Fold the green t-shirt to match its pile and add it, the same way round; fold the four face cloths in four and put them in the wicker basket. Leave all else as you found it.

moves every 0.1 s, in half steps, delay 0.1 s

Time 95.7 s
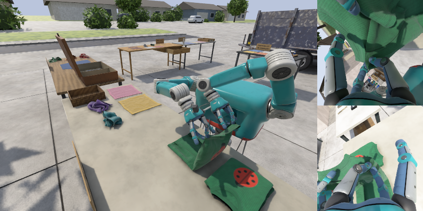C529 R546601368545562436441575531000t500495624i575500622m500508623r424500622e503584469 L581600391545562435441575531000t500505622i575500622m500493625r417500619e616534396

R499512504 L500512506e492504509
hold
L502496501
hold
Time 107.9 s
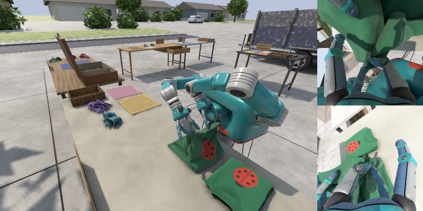C529 R535612389544565438441573535000t500495624i575500622m500508623r424500622e518592492 L570611412543566438441572536000t500505622i575500622m500493625r417500619e578549386

R475532539504502501500 L476534538506502502500
R478536536 L478538536506502502500
R479540534504500501500 L479540534506500502500
R479544532 L480544533507500504500
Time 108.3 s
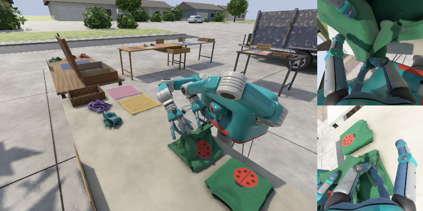C529 R530620397542567439442572538000t500495624i575500622m500508623r424500622e514597501 L564619420541569440440570540000t500505622i575500622m500493625r417500619e572555392

R481546529503500503500 L483548530506500505500
R482550527503500503500 L484550526506500505500
R485550524503500503500 L485550524505500504500
R488552521 L488552521505500504500
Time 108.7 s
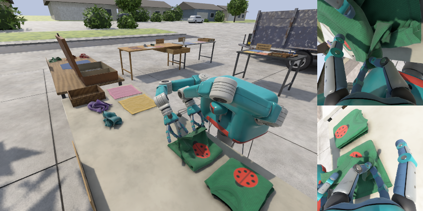C529 R525631404542569440441570540000t500495624i575500622m500508623r424500622e512603507 L560630427539573444439566543000t500505622i575500622m500493625r417500619e567562397

R490552518502500501500 L490552518
R493548515502500501500 L491546514
R494540510502500501500 L494538510
R496528507 L496530507e489532504
